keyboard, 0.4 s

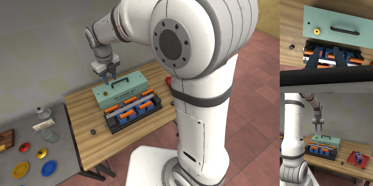R -141 454 429, 0 100 1, 69 -1 72, 36. Base. Head 8 53. Camera 1410, 0 79 61, 100 0 0

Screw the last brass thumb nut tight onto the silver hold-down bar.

> a41 f52 s1 q35
